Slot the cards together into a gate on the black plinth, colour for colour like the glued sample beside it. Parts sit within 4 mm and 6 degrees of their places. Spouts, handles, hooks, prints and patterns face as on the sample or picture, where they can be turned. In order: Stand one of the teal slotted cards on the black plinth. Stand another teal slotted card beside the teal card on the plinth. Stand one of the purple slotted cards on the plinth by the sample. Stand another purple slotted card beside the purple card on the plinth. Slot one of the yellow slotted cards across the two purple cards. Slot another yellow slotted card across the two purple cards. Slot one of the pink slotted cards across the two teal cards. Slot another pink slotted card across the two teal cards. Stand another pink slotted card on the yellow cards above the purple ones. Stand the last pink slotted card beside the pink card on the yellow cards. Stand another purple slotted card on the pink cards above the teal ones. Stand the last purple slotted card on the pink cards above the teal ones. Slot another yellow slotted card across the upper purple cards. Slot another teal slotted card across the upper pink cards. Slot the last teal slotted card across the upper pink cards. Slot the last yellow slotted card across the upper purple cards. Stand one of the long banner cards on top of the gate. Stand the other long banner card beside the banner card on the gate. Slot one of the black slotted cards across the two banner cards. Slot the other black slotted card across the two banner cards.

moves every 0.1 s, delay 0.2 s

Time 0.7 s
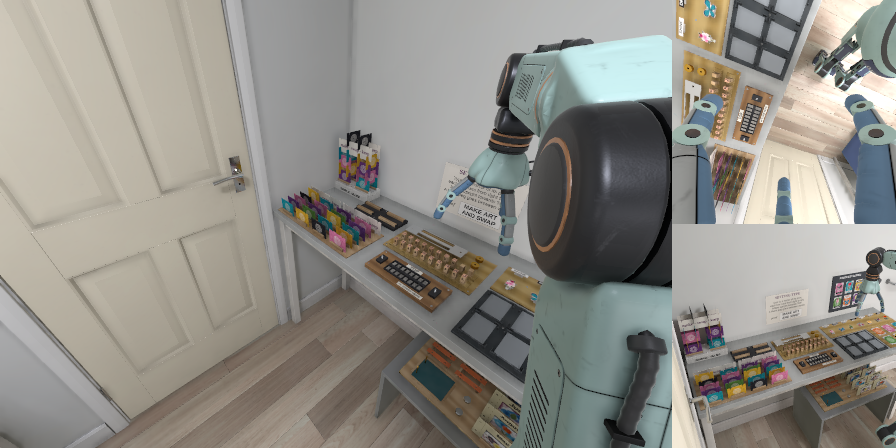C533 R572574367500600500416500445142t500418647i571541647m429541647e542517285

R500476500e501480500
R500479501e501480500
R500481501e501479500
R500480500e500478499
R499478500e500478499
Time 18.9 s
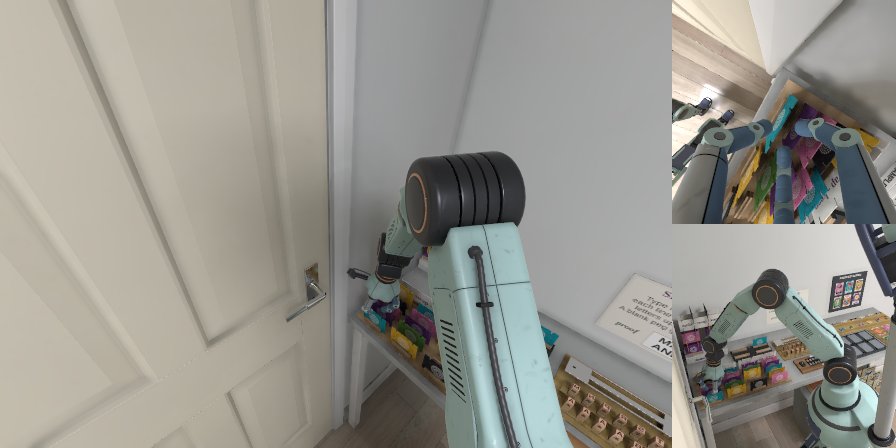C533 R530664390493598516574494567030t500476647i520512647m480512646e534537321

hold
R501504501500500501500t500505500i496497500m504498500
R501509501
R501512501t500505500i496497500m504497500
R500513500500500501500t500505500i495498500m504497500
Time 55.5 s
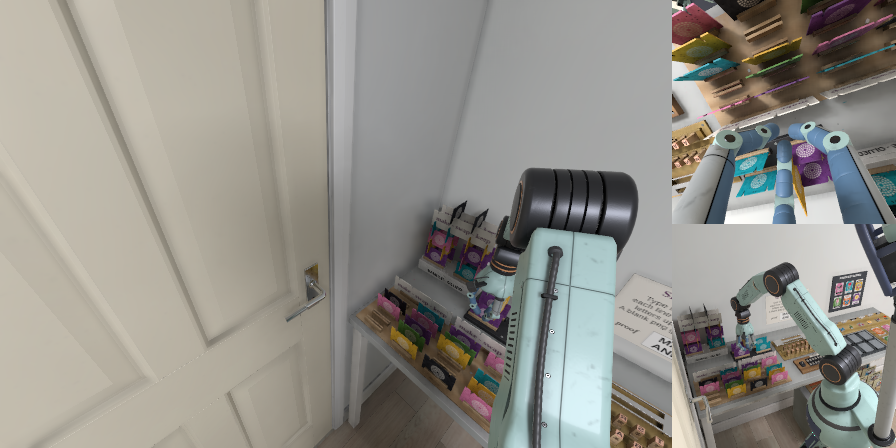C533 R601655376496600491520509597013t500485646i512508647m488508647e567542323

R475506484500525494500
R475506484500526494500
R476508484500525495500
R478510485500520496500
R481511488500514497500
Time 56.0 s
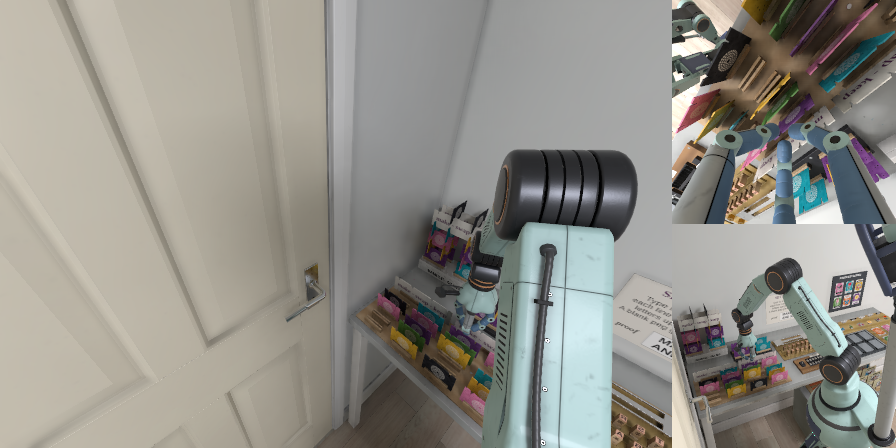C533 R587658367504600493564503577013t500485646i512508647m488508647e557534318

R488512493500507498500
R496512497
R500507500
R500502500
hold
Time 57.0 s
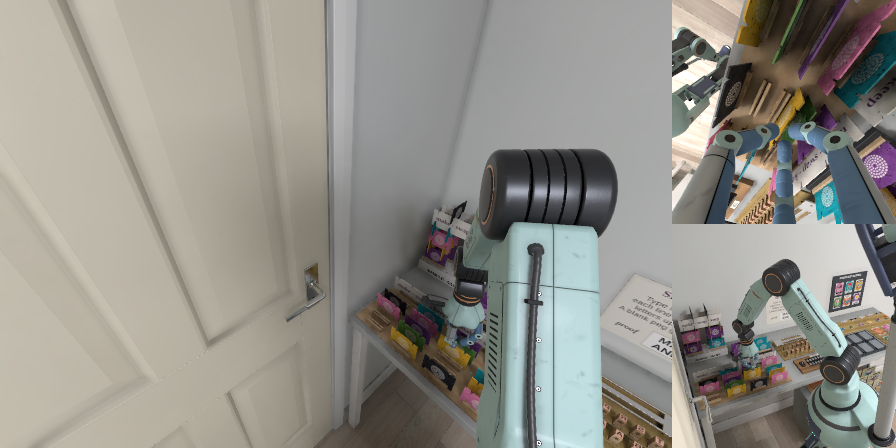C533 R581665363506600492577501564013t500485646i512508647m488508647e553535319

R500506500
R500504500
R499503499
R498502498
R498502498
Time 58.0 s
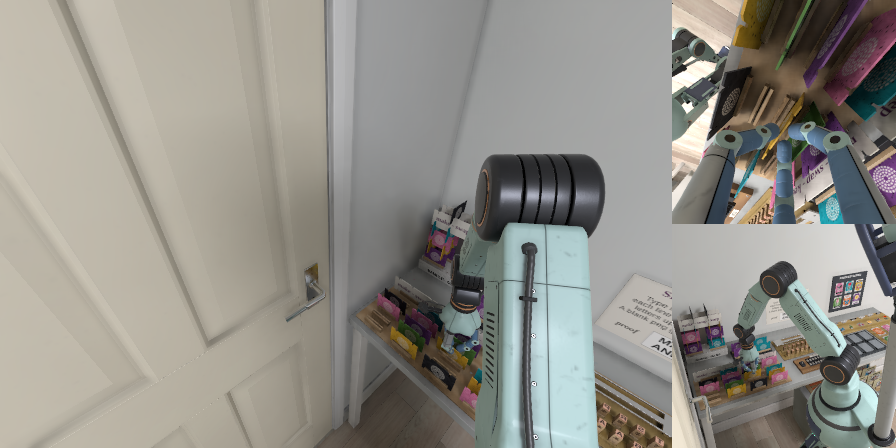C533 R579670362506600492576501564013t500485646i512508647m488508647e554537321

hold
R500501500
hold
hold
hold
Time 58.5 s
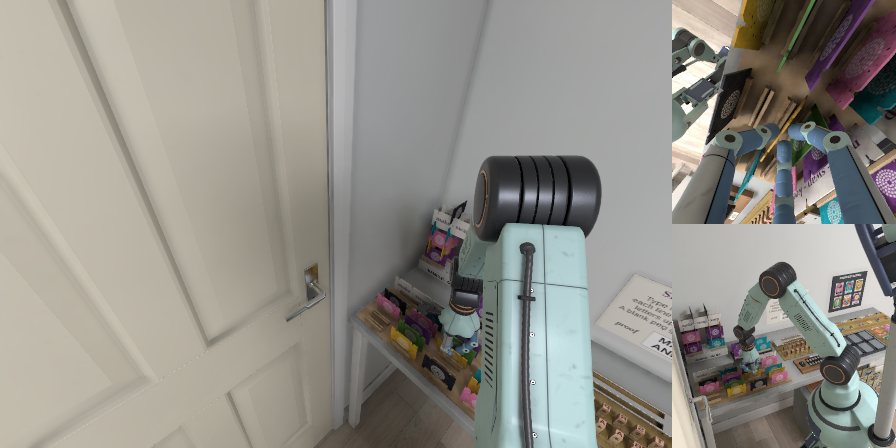C533 R579671362506600492577501564013t500485646i512508647m488508647e554538322

hold
Rt500501500i499499500m501499500
Rt500505500i496497500m504497500
hold
Rt500505500i496497500m504497500
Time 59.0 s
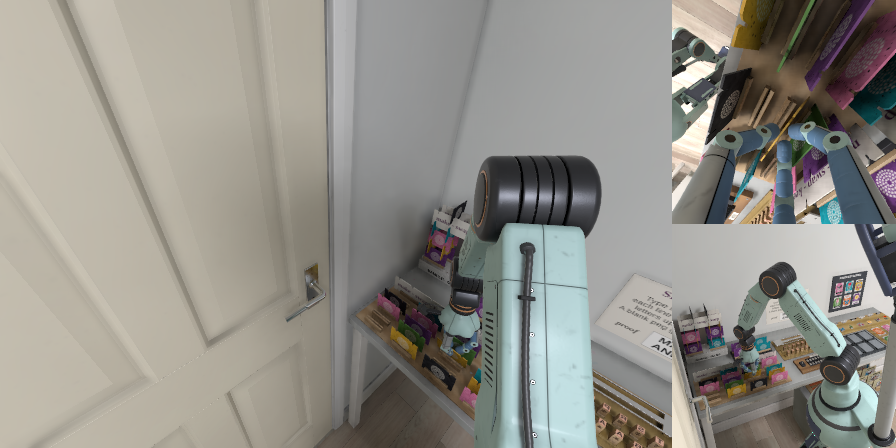C533 R579671362506600492577501564012t500486646i512507647m488507647e554537322

Rt500500499i495497500m505497500
Rt500500499i495496499
Rt500507497i493495496m507495496
Rt500518491i482489486m518489486
Rt500526485i472483475m528484475
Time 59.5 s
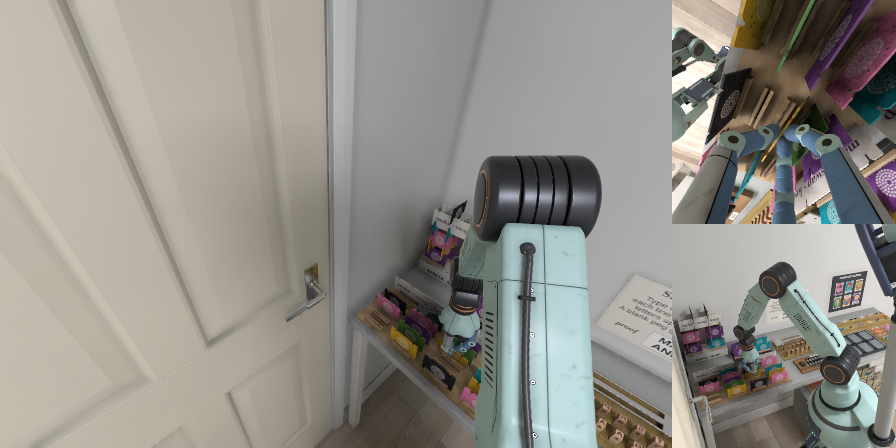C533 R579671362506600492577501564003t500487647i507505648m493504648e554537322

R500497500t500527482i471482472m529482472
R499492500t500525483
R500481500500498500500t500524484
R500469500500494500500
R503464503500486500500
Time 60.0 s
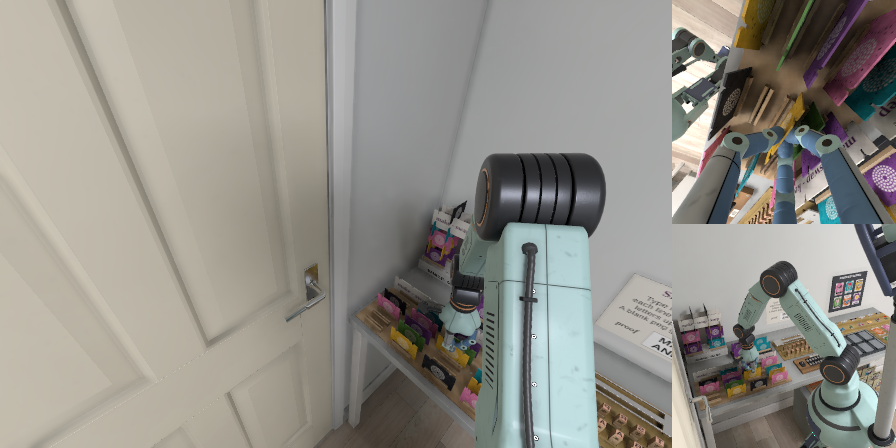C533 R579669362506600492576500565000t500492645i505505646m495505646e553536320

R507465506500478500500i472482474
R511470512499474500500
R516475517499472500500
R520482521500472500500
R523489524500472500500
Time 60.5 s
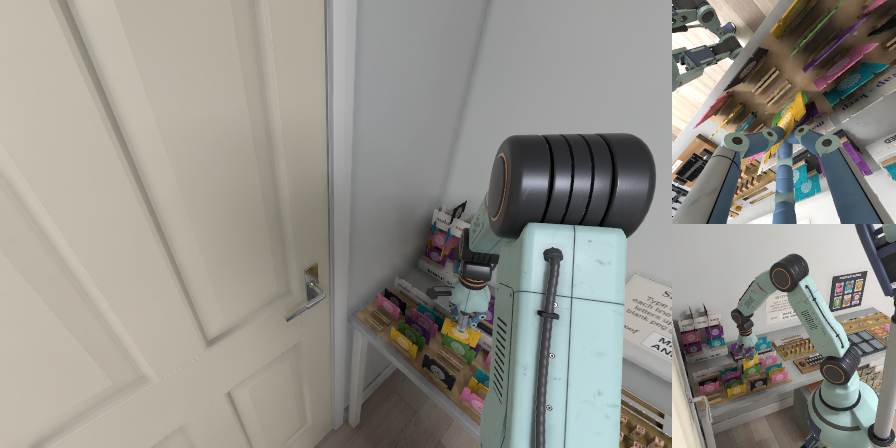C533 R584649367509599495544501590000t500492645i505504646m495504646e552529311

R523494525500473500500
R524496526500472500500
R524497526500472499500
R524497526501472499500
R524497526501473500500
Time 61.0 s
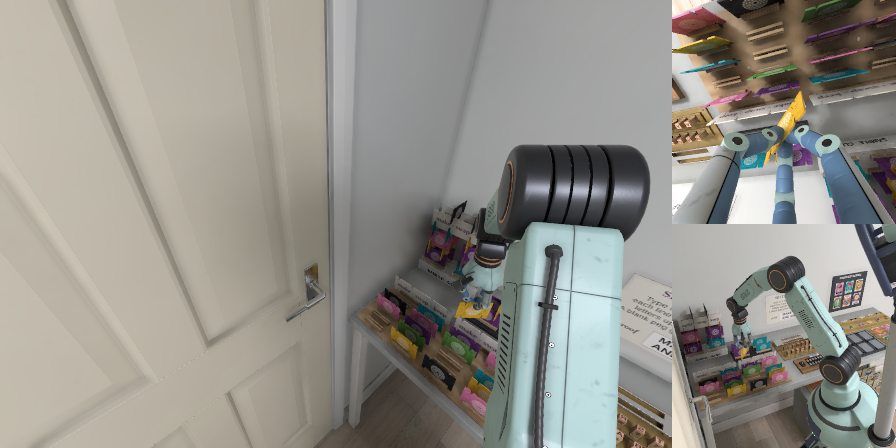C533 R595645379510600499497501600000t500492645i505504646m495504646e556532315

R524498525500473500500
R524499525500472499500
R524500526501472499500
R524504525501475500500
R522509522501481500500
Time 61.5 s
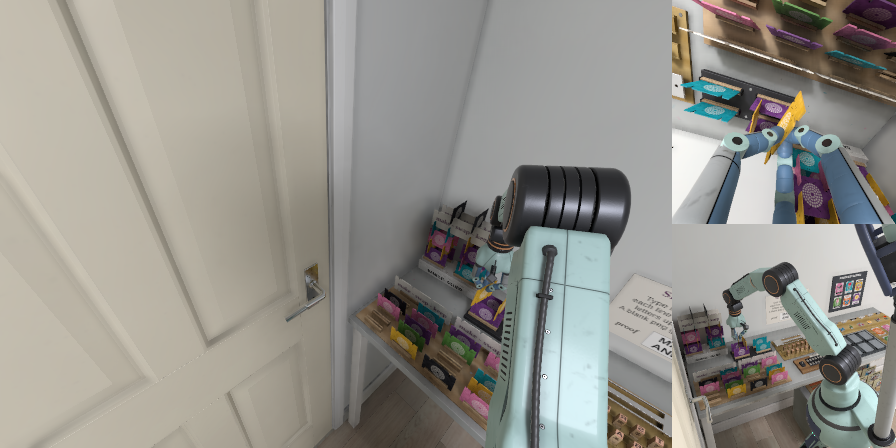C533 R610644395509599505443501582000t500492645i505504646m495504646e566543324

R515514516501488500500
R507517508
R502514503500499499500
R500510500
R500505500
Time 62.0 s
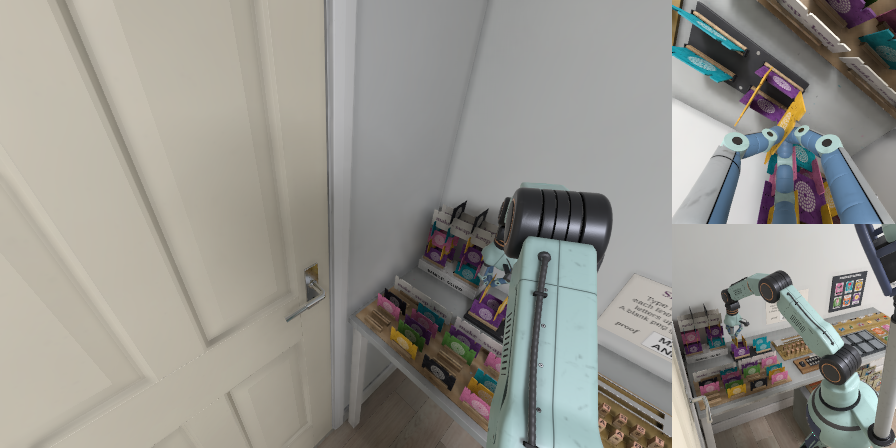C533 R617651402507600507428501569000t500492645i505504646m495504646e572553330

R500502500501500500500
hold
hold
R500500500500501500500
R500500501499504499500
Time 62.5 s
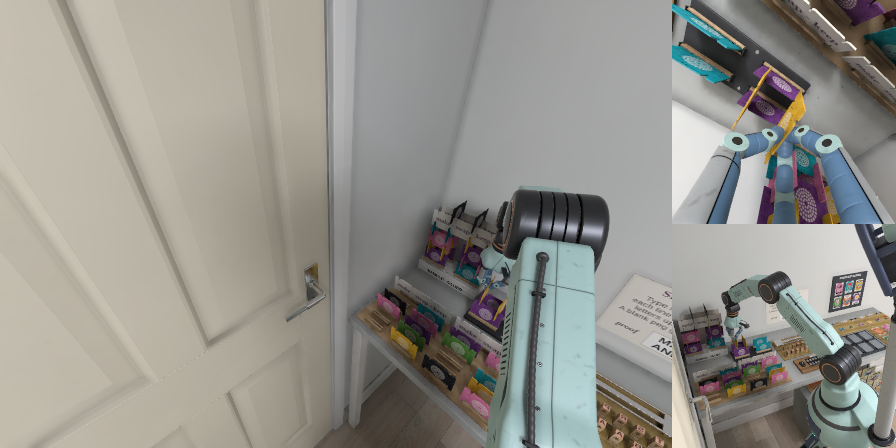C533 R617653402508599507428500569000t500492645i505504646m495504646e572553330

R500501502498507499500
R499503502499506500500
R500505501500504500500
R500505501
R500505500
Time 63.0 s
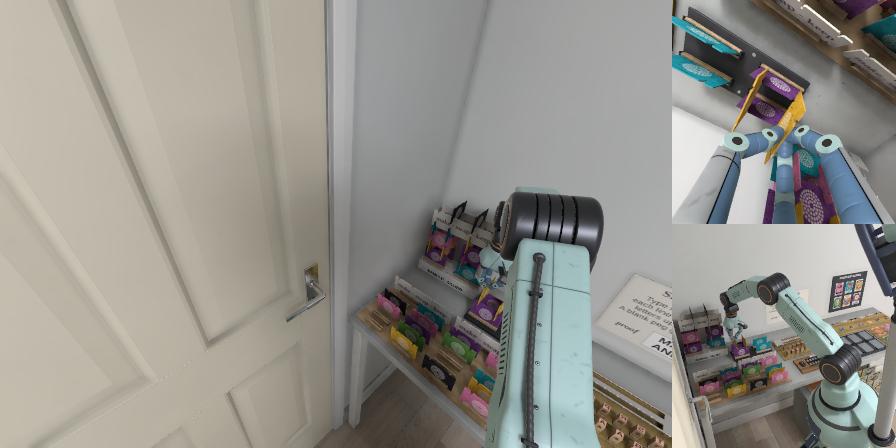C533 R617654403509599505434502575000t500492645i505504646m495504646e572554331

R500505500
R500505500m528482474
R500504500
R500504500
R500505500499500499500
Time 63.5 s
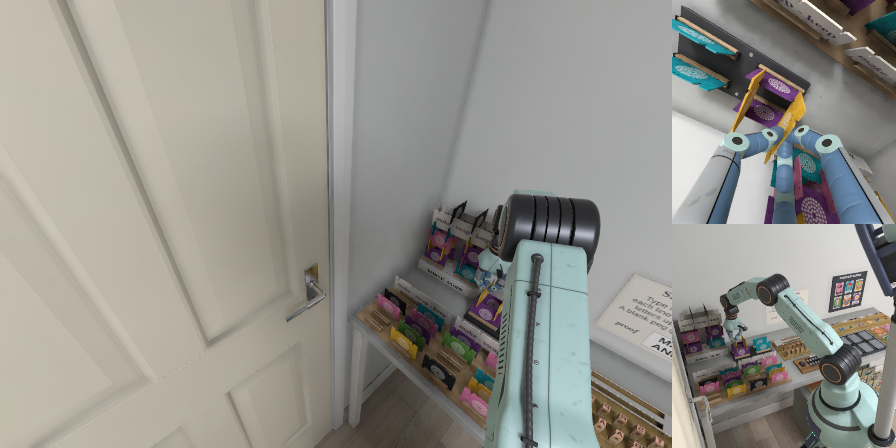C533 R617656403509599505434502575000t500492645i505504646m495504646e572555332

R499505500
R498505500499500499500
R498505499
hold
hold
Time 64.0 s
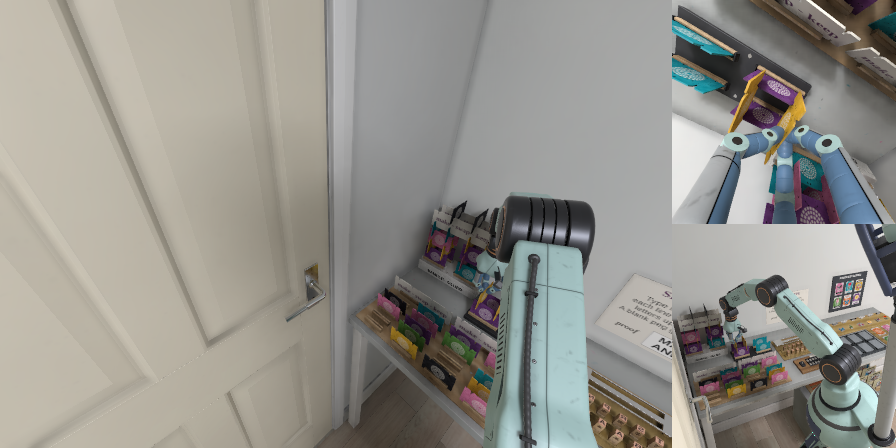C533 R616659403510599504434504575000t500492645i505504646m495504646e572557333

Rt500523485i473483475m527483475
Rt500511494i486491490m514491490
R500499500t500499500i500500501m500500501
Rt500498500i502501500m498501500
R500498500t500496500i503502500m497502500
R500496500t500489500i510505499m490505499
R500493500t500484500i512506500m488506500
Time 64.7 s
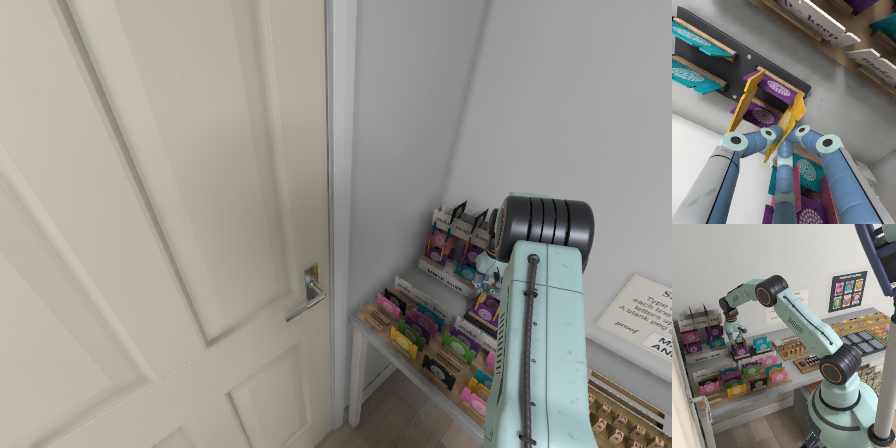C533 R616659403510599504434504575002t500490646i507506647m493505647e572557333

R500487500t500490500m489505500
R498482500
R488486500500502500500i503501500
R477493499500507501500
R467498499501515503500
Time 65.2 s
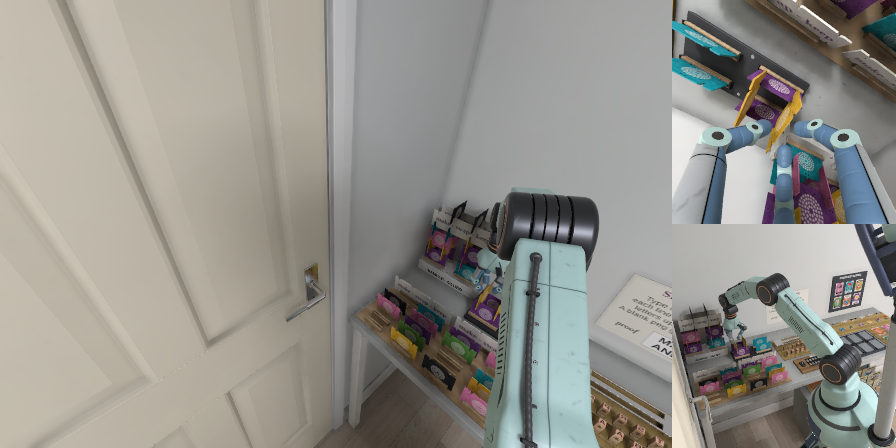C533 R616653403510599504434504575029t500476646i519512646m481511646e571554331

R462501500501522505500
R460503500502526506500
R460503499502527506500
R460504498502527506500
R460505499502527506500
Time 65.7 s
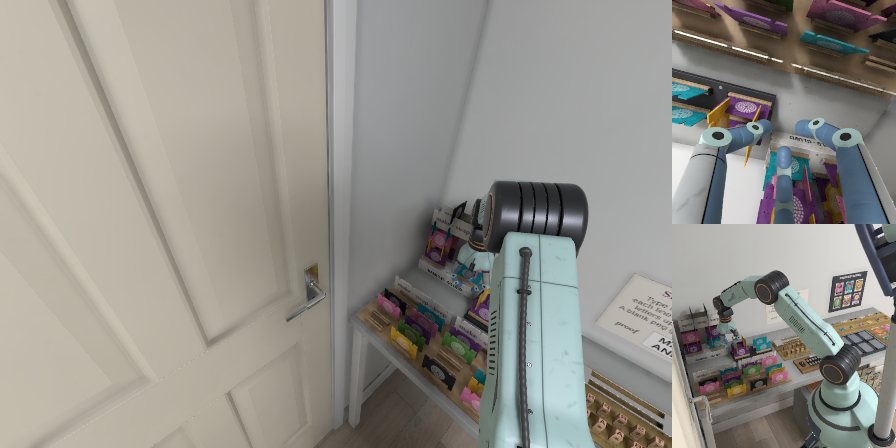C533 R598652403506600504461499592031t500476646i520512646m480512646e563549330

R461505499502527506500
R461504499502527506500
R460505499502527506500
R461505499502526505500
R462506499502526505500
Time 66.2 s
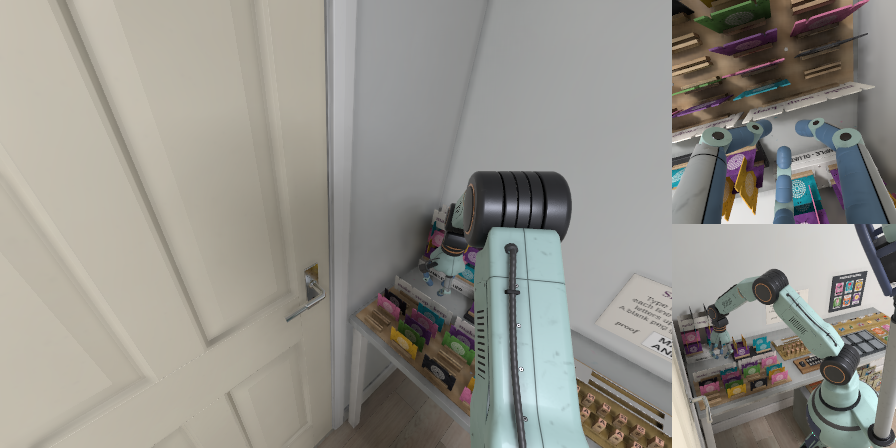C533 R576655402498600507512493599031t500476646i520512646m480512646e554545328

R461506499502527506500
R461506499502527506500
R462508499502525506500
R465510499501519504500
R472511499501511503500
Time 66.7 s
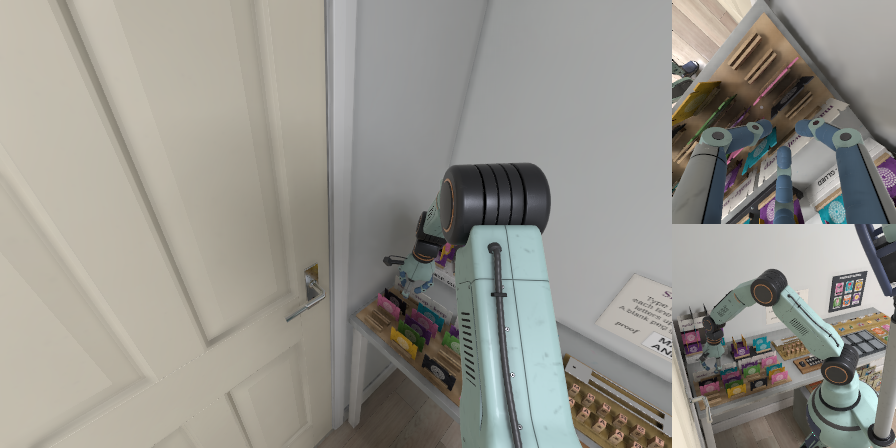C533 R554658402493599513559493580031t500476646i520512646m480512646e545542327

R484511500501505502500
R495511500
R500507500500500500500
hold
R500500500
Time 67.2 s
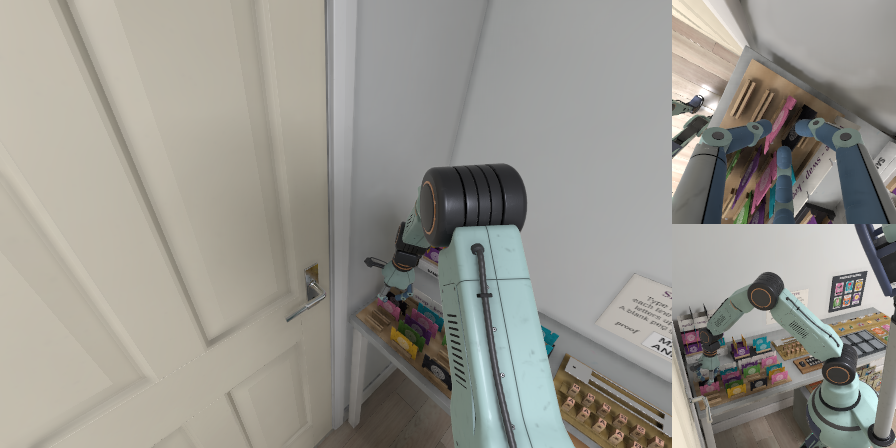C533 R542664402492598517574495567031t500476646i520512646m480512646e540543328

hold
R500501500t500504500i496498500m503498500
R500505500
R501509500t500504500i496498500m503498500
R501512500499500500500t500504500i496497500m504498500
R500513500t500504500i496497500m504498500
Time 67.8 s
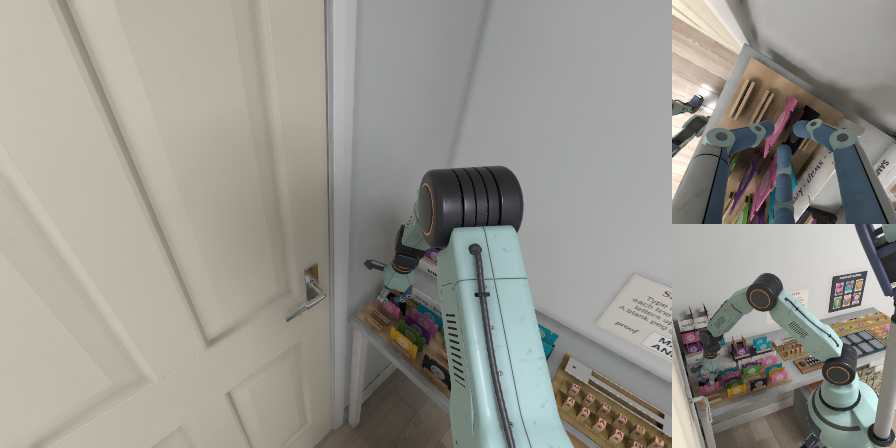C533 R542666402492598516574495567025t500479646i517510646m482510646e540544329

R500511500t500504500i496497500m504498500
R500507500t500504500i496498500m504498500
Rt500504500i496498500m504498500
Rt500504500i496498500m504497500
Rt500504500i496497500m504497500
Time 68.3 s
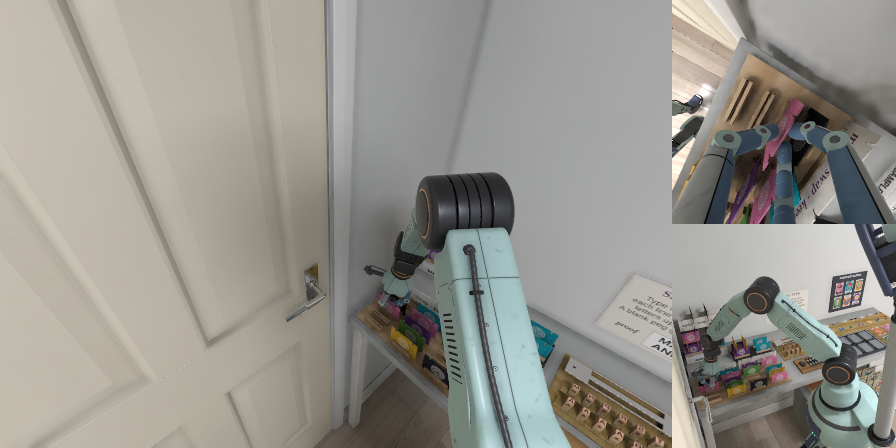C533 R542671402492598516574496567012t500485646i512507647m487508646e540547331

Rt500504500i496497500m504497500
R500496500t500504500i495497500m504498500
R500489500t500499500
R502477499500499500500t500509495i488492491m512493492
R505466499500496500500t500519488i477486481m522486482
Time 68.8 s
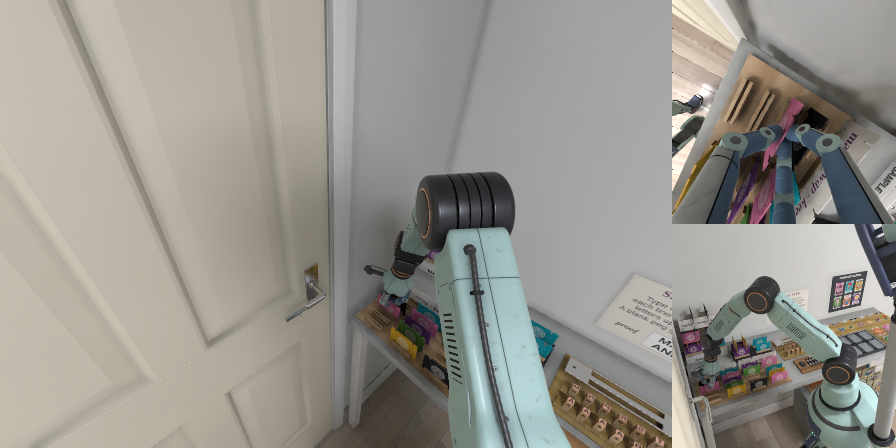C533 R542670402492598516574496567003t500489647i507505648m492505647e540547331

R515460496500489500500t500526483i470483472m529483473
R527459494499483500500t500524484
R539468491499478501500
R547478489499475500500
R551487489499475500500
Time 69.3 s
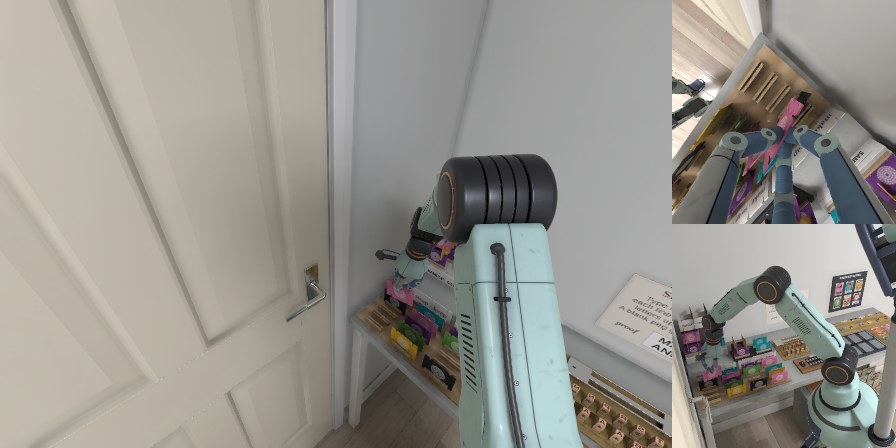C533 R551651400489598514559496580000t500491645i505503646m495503645e543538323

R554491488499475500500
R554494488499475500500
R554495487499474499500
R554496488499474499500
R553495488499475499500
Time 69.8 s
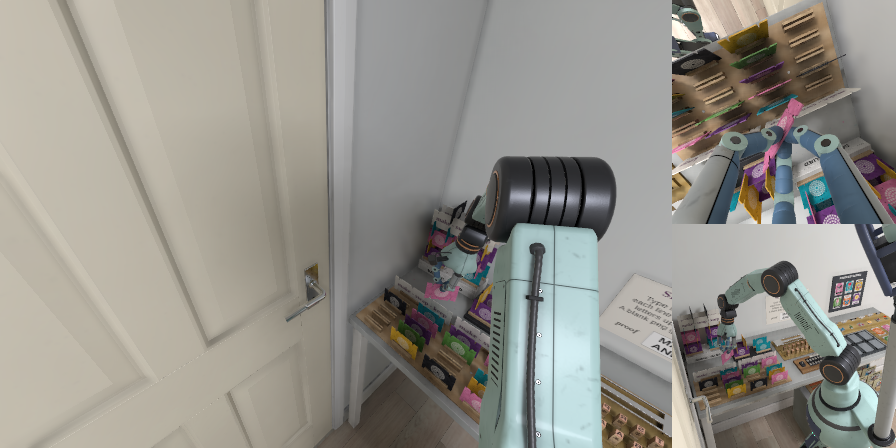C533 R580644392483598505516497599000t500491645i505503646m495503645e557538321

R554495488499475499500
R553495488499475500500
R554496488499474500500
R554497488499474499500
R552500488499476499500
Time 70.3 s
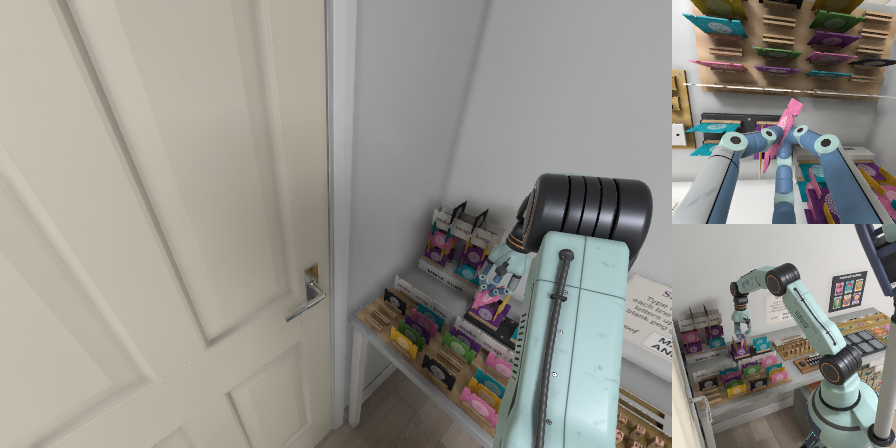C533 R613641384483598495463499593000t500491645i505503646m495503645e575546323

R549505488499478499500
R541514490500483500500
R529522494500490500500
R515522497500495499500
R504519499
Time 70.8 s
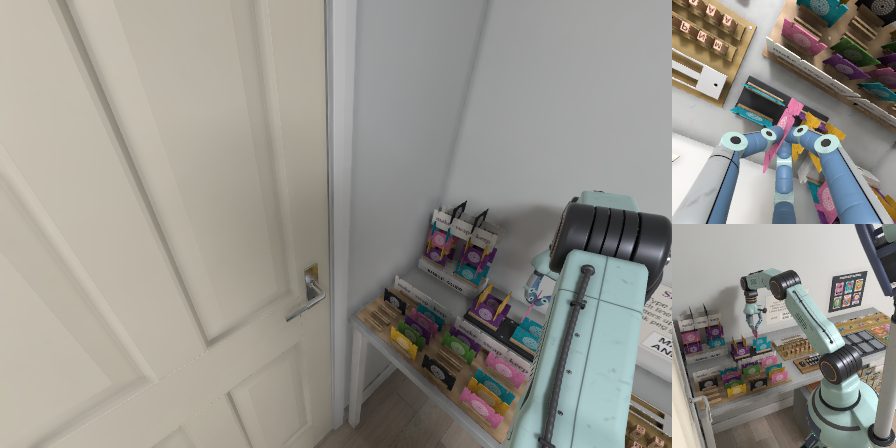C533 R635645379486598489434499575000t500491645i505503646m495503645e587556324

R500513500
R499507501
R499503500
hold
R500500500
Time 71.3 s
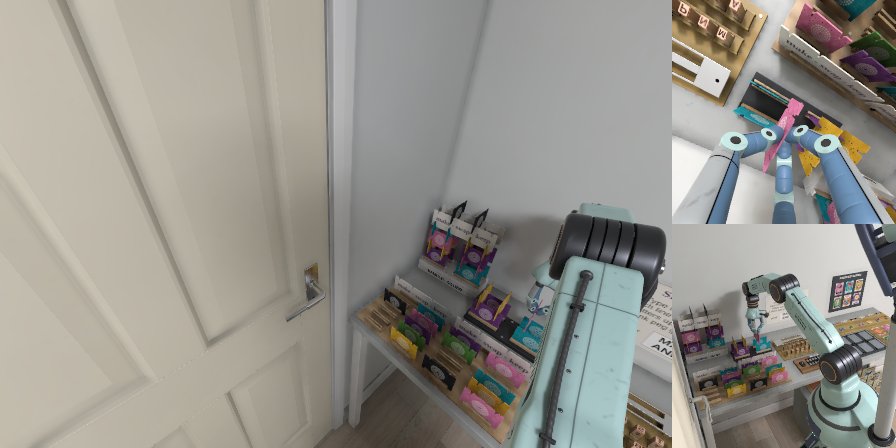C533 R638653378487598488432500573000t500491645i505503646m495503645e590561326

hold
hold
R499502500499502501500
R498503499498503501500
R498505499498502501500
R499505499
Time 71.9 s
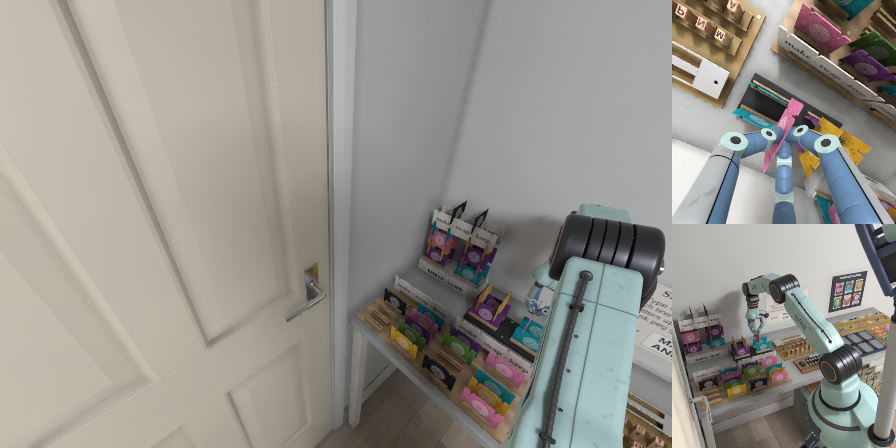C533 R637653378486598488434500575000t500491645i505503646m495503645e590561326

R499505499500501500500
R499505499
R499504499
R499504499
R500504500
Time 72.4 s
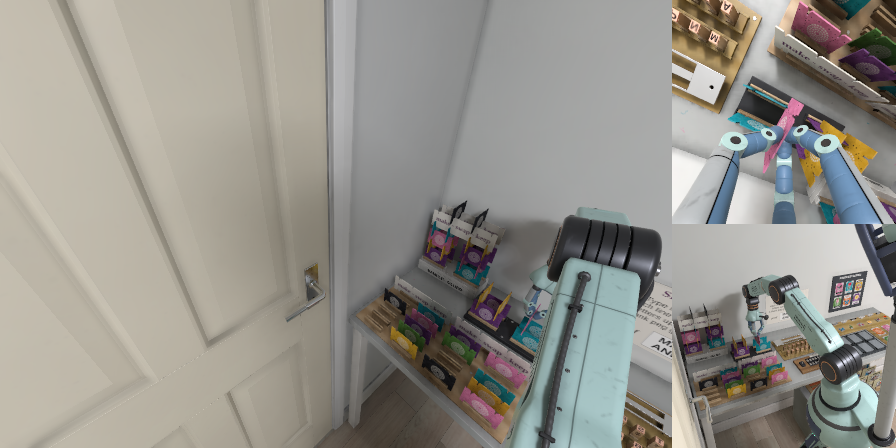C533 R637656377485598487435501576000t500491645i505503646m495503645e591562326

R500503500
R500503501
R500503501
R501504501
R502504502499500499500
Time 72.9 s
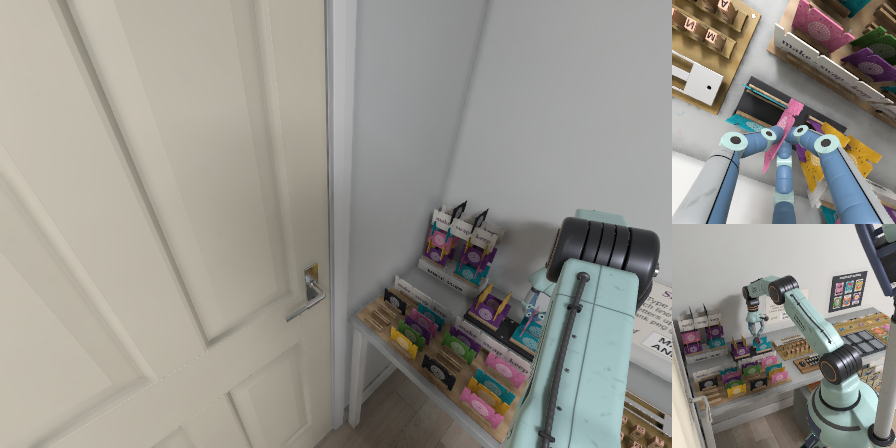C533 R637658378485598487435501576000t500491645i505503646m495503645e591563327

R502505503
R502505503
hold
R499500499
R499500499
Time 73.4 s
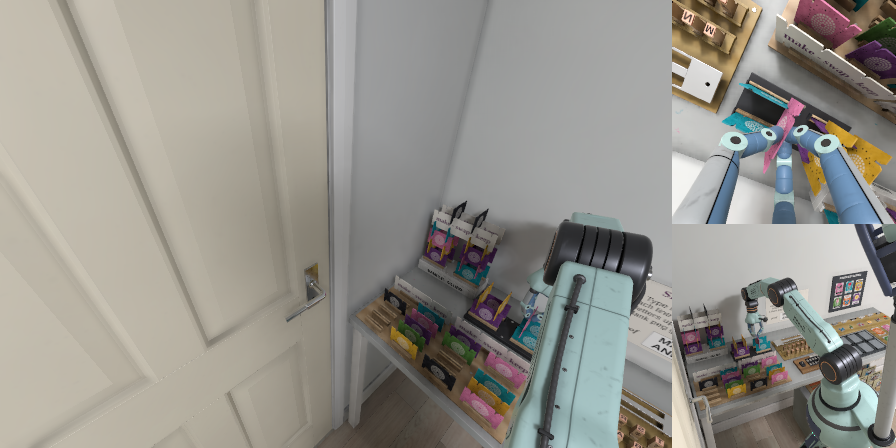C533 R638660379486598486435502576000t500491645i505503646m495503645e592566328

hold
hold
hold
hold
R500499500t500517490i479487483m521488484
Rt500505497i493496496m507496496
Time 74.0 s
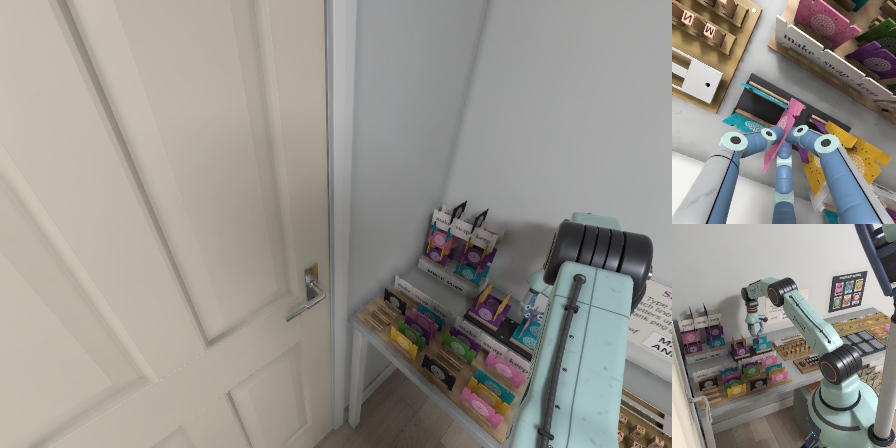C533 R637660379486598486435502576000t500491645i505503646m495503645e591565328

R500499500t500499500i501501500m499501500
R500498500t500497500i503502500m497501500
R500496500t500495500i505503500m495503500
R500493500t500486500i513507500m488506500
R500485500m489506501
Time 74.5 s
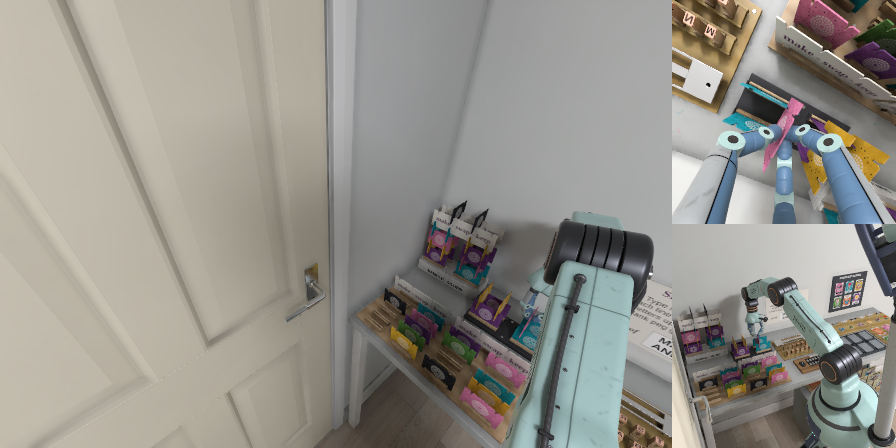C533 R637659379486598486435502576004t500488646i507505646m492505646e591565328

R499479499500501500500t500493501
R495480494500506499500m496502501
R490485489500513498500
R486492485501520497500i501500500
R483499482501525497500
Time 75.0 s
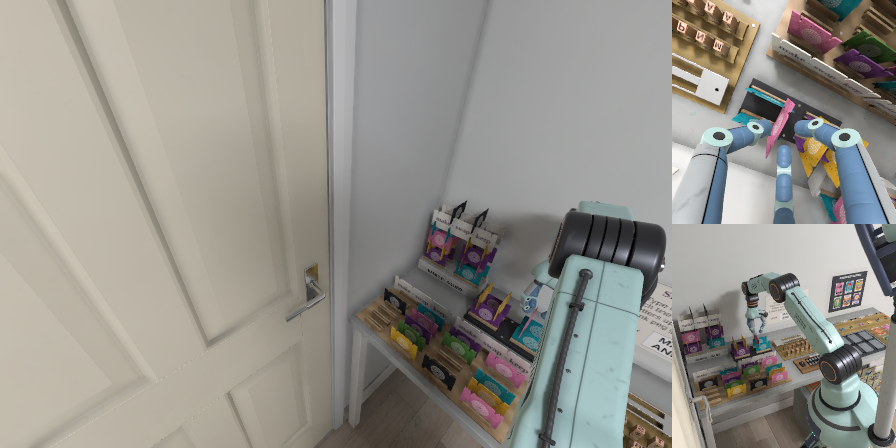C533 R636650377487598487440503580029t500476647i519512646m481511646e589560326

R482503482501528497500
R483505482501528497500
R484506482500528496500
R484506483500528496500
R483506484501527496500
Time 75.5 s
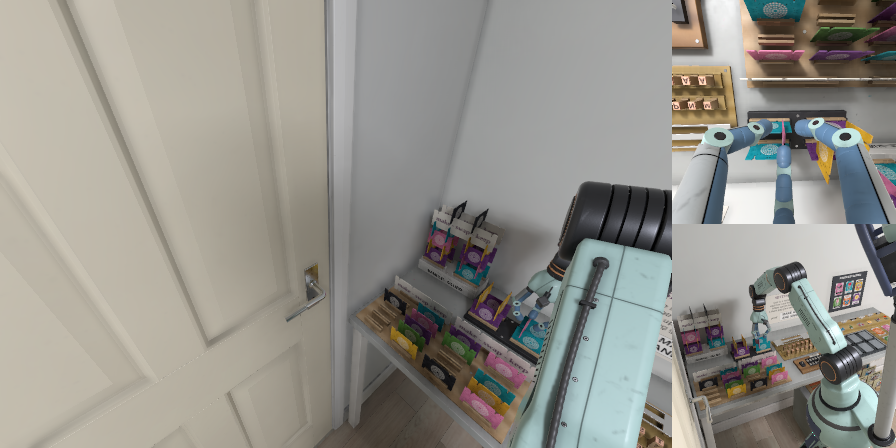C533 R627651368489599495485503599030t500476647i520511646m481511647e582545318

R483507483501527496500
R483508483501528497500
R483509483501528497500
R484509484501527496500
R484509484501526496500
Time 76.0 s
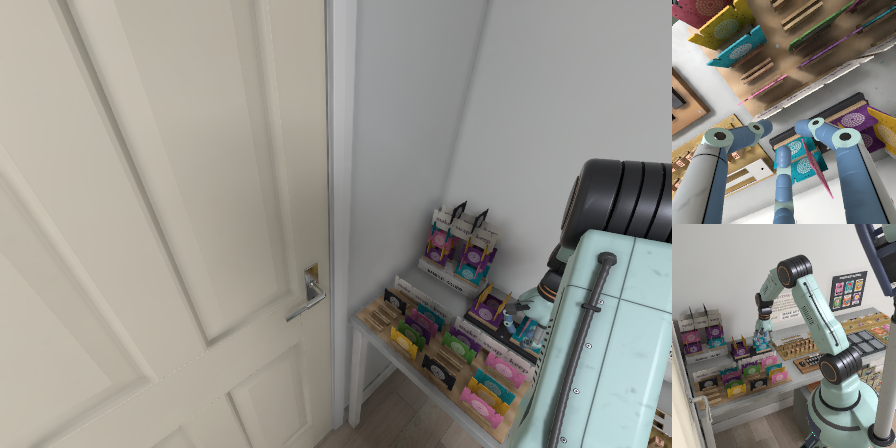C533 R617656358496600502543500590030t500476647i520511646m481511647e573534311

R484511484501524497500
R485514485500520498500
R491514491500512499500
R497513497
R500508500
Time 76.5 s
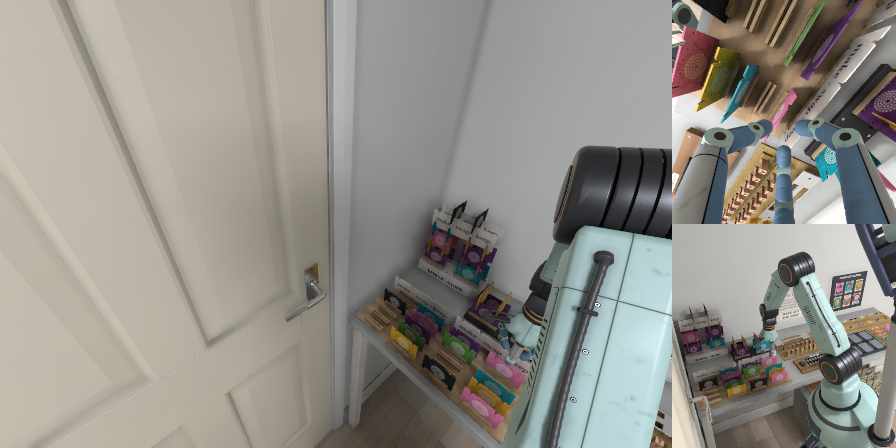C533 R610661350503600503573496568030t500476647i520511646m481511647e568531309

R500503500
hold
hold
R501505500t500506500i496498500m504498500
R501510500500500499500
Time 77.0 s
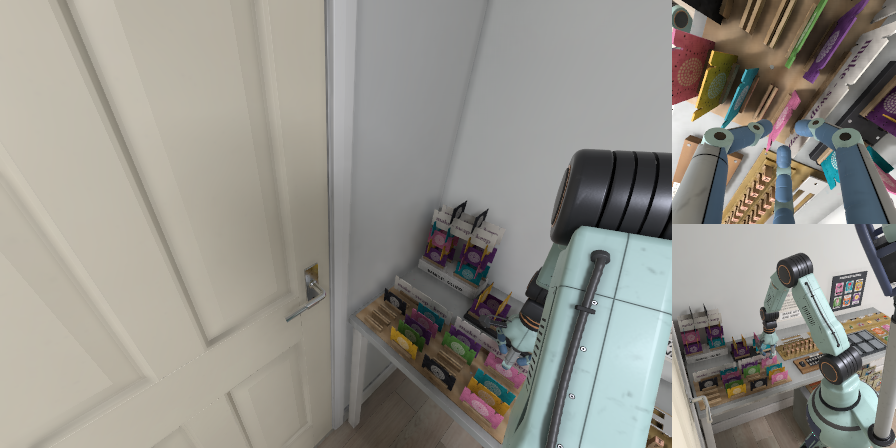C533 R609664350503600504574496567030t500476647i520511646m481511647e569533311

R501513500t500506500i496498500m504497500
R501512500t500506500i496498500m505497500
R500510500t500506500i496498500
R500507500t500506500i496498500m505497500
Rt500506500i496497500m505497500
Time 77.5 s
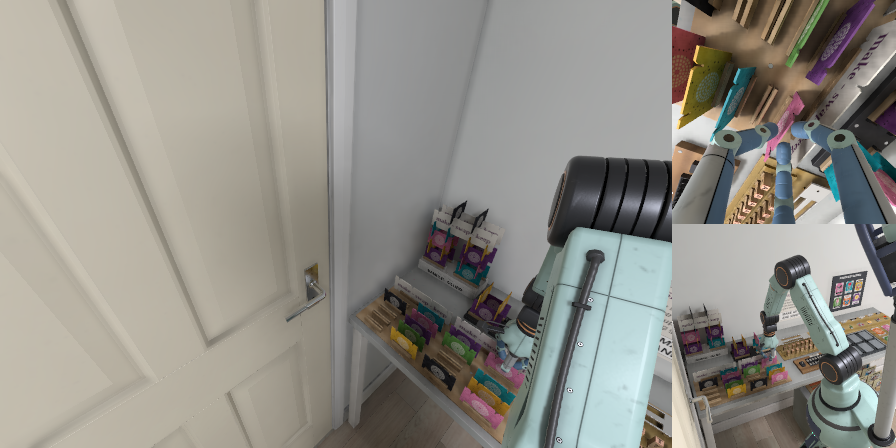C533 R610670350504600503574495567016t500485647i515509646m486508647e571535313

R500501500t500506500i496497500m505497500
Rt500506500i496497500m505497500
R500499500t500500499i495497500m500500499
R500494500i495497500
R500487500i494496499
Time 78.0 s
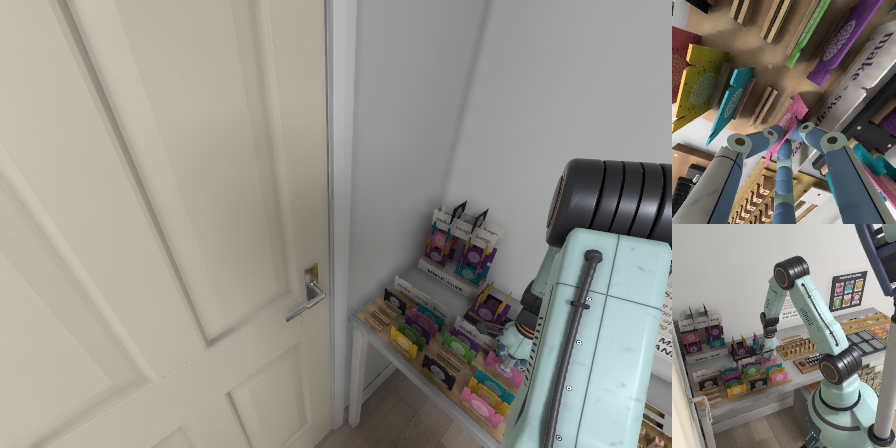C533 R610671350504600504574495567005t500491648i510506648m491506648e572536314

R502475501t500508497i494496496m507495497
R506465503t500518491i483489487m520488488
R514465507499497500500t500526484i474484477m529483477
R522471510499493500500t500527481i472482473m529482474
R523480511499484500500t500526482i473482474m527482475
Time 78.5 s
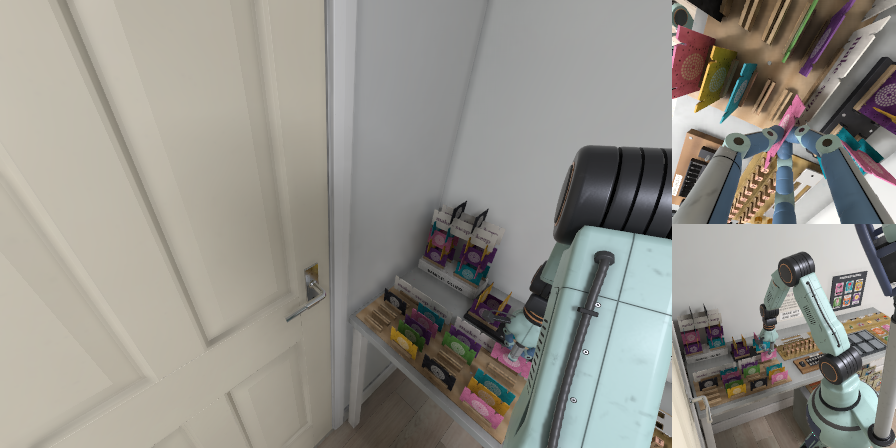C533 R612658351504600504574495567000t500492647i506505646m494505646e568531309

R520488510499476500500m528482474
R518492509499472500500
R518494509499472500500
R519496509499471500500
R518497509499472500500
